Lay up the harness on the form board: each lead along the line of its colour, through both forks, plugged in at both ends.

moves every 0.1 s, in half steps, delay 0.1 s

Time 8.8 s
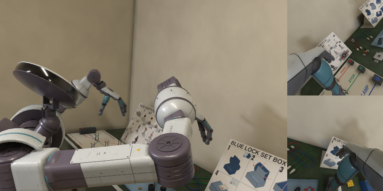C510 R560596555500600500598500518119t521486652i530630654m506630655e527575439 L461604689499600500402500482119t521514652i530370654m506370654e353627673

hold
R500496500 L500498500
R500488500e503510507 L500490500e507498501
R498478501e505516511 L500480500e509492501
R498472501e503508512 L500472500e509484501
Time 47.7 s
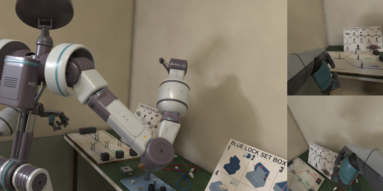C510 R534569640453582532564508576000t525544634i528572636m509556578e521608528 L381639703549586487446519418009t524463633i526420635m508446593e290641596

hold
hold
hold
hold
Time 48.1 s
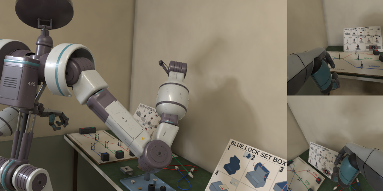C510 R534570640453582532564507576000t525544634i528572636m509556578e521609528 L381639703549586487446519418009t524463633i526420635m508446593e290641596

R500500500
hold
hold
hold
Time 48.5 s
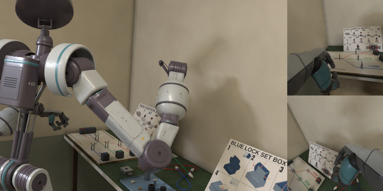C510 R534570640453582532564507576000t525544634i528572636m509556578e521609528 L381639703549586487446519418009t524463633i526420635m508446593e290641596

R504486500500502500500
R508470499502506499500
R511462495506506498500
R511460495506508498500
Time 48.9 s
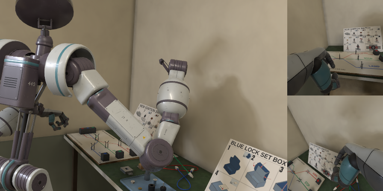C510 R535566640454582534567506574000t525544634i528572636m509556578e523606529 L381639703549586487446519418009t524463633i526420635m508446593e290641596

R512458497506508498500
R512460497505508496500
R514462496505508496500
R517460495507512495500
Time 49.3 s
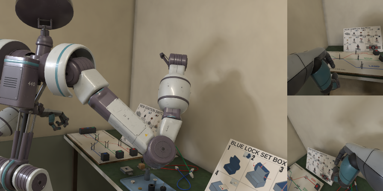C510 R538556639459582541571501570000t525544634i528572636m509556578e526603530 L381639703549586487446519418009t524463633i526420635m508446593e290641596

R524462494509514496500
R525466493510516493500
R527468493512518493500
R529470492512520493500
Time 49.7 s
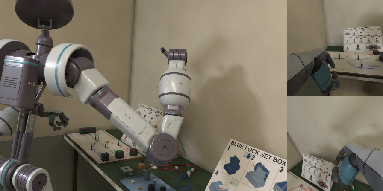C510 R544548638468580551579493561000t525544634i528572636m509556578e527602530 L381639703549586487446519418009t524463633i526420635m508446593e290641595

R529474492511520491500t501508496i501491495
R529474492511520491500t501510495i501490494
R531472491511522491500t501512494i501488493
R532468493511522491500t501511495i501489494
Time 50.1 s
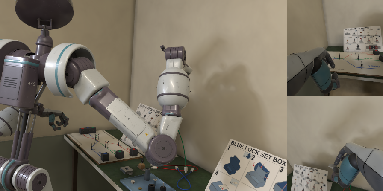C510 R552542637482577562587483547000t524544634i527572636m509556578e526603530 L381639703549586487446519418009t524463633i526420635m508446593e290641596

R530458494511520491500t501512494
R525452493509518492500t502514493i503487492
R518456497508516492500t501510495i502490494
R510464502504512494500t501508497i501492496
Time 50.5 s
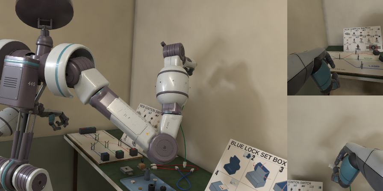C510 R558532636495573569591475533000t524544633i527572636m509556578e529600531 L381639703549586487446519418009t524463633i526420635m508446593e290641596

R498472510501508497500i501492496
R487478514499506498500
R479486518497504499500
R472490521496502502500
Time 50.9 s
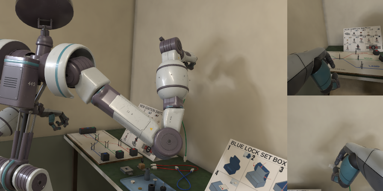C510 R556528639500573568592474529000t524544634i527572636m509556578e533593532 L381639703549586487446519418009t524463633i526420635m508446593e290641596

R465492524495498504500t501508496i502491495
R458496529492492506500
R445498534489488509500t501510495i502490494
R435498541487488510500t502512494i502488493
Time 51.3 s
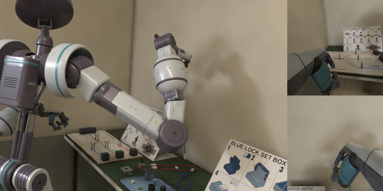C510 R548527644495576565592478533000t524544634i527572636m509556578e539583533 L381639703549586487446519418009t524463633i526420635m508446593e290641596

R427498547486488513500t502513493i502487492e538422516
R422498547486488513500t502515492i503485491
R431498543488490512500t502517491i503484490
R440498537491492510500e525422507
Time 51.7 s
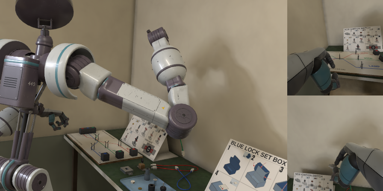C510 R532527653484582555590490542000t524544634i527572636m509556578e547565536 L381639703549586487446519418009t524463633i526420635m508446593e290641596

R444498533493492509500e521416498
R449500528493494509500e517440514
R454500529495496509500e512482547
R455500532495496509500
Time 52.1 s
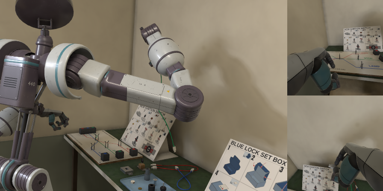C510 R519527660476583549589499546000t524544634i527572636m509556578e551553540 L381639702549586487446519418009t524463633i526420635m508446593e290641595

R451500534495496509500t503514492i503485491
R436502543496496511500t502510495i502489494
R419500550494498511500t502508496i502492495e498510627
R409500557494500511500e500480616
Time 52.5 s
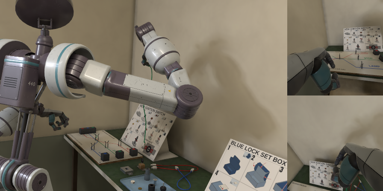C510 R507527668469583546588506548000t524544634i527572636m509556578e551556563 L381639703549586487446519418009t524463633i526420635m508446593e290641596

R408500559497502512500t501509496i502490495e500452587
R411502556498504512500t502511495i502489494e499442574
R412502553502506510500t502513494i502487493e496438571
R418504553504508509500t502514493i502486492e494436566
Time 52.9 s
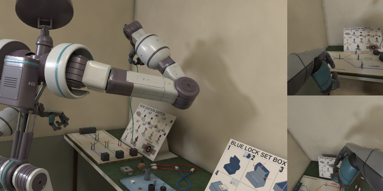C510 R485528682464581546588515544000t524544634i527572636m509556578e551545581 L381639703549586487446518418009t524463633i526420635m508446593e290641596

R424500550504508509500t502516492i503484491e489438561
R430500545504506509500t502517491e486450558
R438500538503506507500i503484490e484458555
R448502531504506505500e484472553
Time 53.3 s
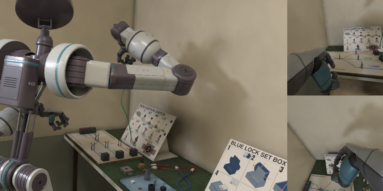C510 R469528692462578550590519540000t525545633i530572636m509556578e548533595 L381640703549586487446518418009t524463633i526420635m508446593e290641596

R455500528504506505500t502514493i500485491e484470544
R459502526504506505500t502513493i500486492e485468537
R464498522503506503500t502511494i500488493e484476538
R471500519503504503500t502510495i500489494e485492535
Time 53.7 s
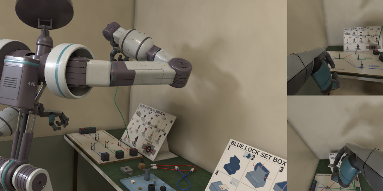C510 R461528698462576554591520536000t524544634i528572636m509556578e545527604 L381639703549586487446519418009t524463633i526420635m508446593e290641596

R478502514503504503500t502507496i501492495
R488500507
R494498502
hold
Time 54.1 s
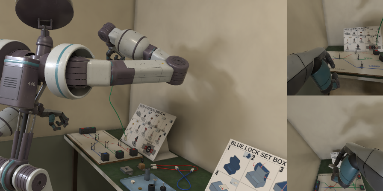C510 R457528701462574556592521534000t524544633i527572636m509556578e543527609 L381639703549586487446519418009t524463633i526420635m508446593e290641596

R500500500
hold
hold
hold
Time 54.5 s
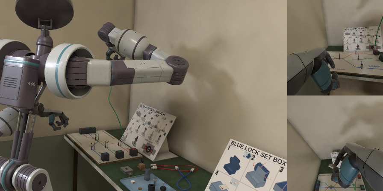C510 R457528701462574555592521535000t524544633i527572636m509556578e543527609 L381639703549586487446519418009t524463633i526420635m508446593e290641596

hold
hold
hold
hold
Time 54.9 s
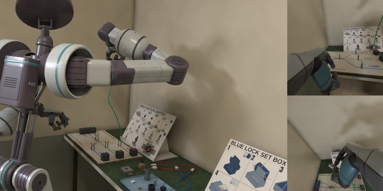C510 R457528701462574555592521535000t524544633i527572636m509556578e543527609 L381639703549586487446519418009t524463633i526420635m508446593e290641596

hold
hold
hold
hold
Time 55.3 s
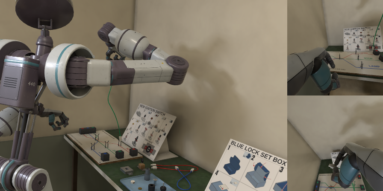C510 R457528701462574555592521535000t524544633i527572636m509556578e543527609 L381639703549586487446519418009t524463633i526420635m508446593e290641596

hold
hold
hold
hold
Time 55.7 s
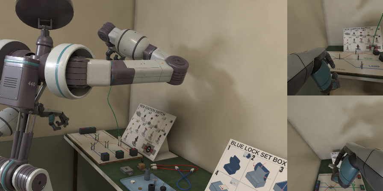C510 R457528701462574555592521535000t524544633i527572636m509556578e543527609 L381639703549586487446519418009t524463633i526420635m508446593e290641596

hold
hold
hold
hold
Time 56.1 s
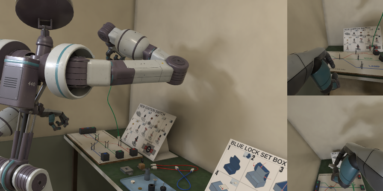C510 R457528701462574555592521535000t524544633i527572636m509556578e543527609 L381639703549586487446519418009t524463633i526420635m508446593e290641596

hold
hold
hold
hold
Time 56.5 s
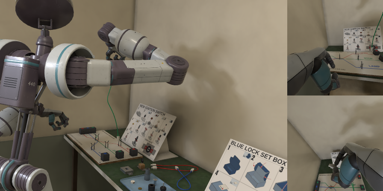C510 R457528701462574555592521535000t524544633i527572636m509556578e543527609 L381639703549586487446519418009t524463633i526420635m508446593e290641596

hold
hold
hold
hold
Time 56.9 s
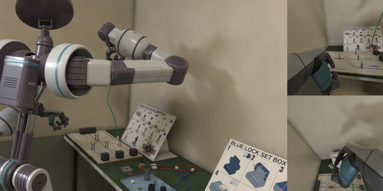C510 R457528701462574555592521535000t524544633i527572636m509556578e543527609 L381639703549586487446519418009t524463633i526420635m508446593e290641596

hold
hold
hold
hold
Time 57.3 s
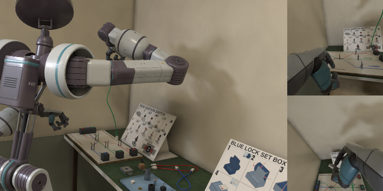C510 R457528701462574555592521535000t524544633i527572636m509556578e543527609 L381639703549586487446519418009t524463633i526420635m508446593e290641596

hold
hold
R501518506
R499538513
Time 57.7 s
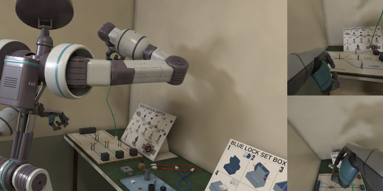C510 R457529701462574555592521535000t524544633i527572636m509556578e543528609 L381639703549586487446519418009t524463633i526420635m508446593e290641596

R497560523499502498500
R493574534e491534515
R487586547499504498500e486540523
R485590552499504498500t502509496e479542533
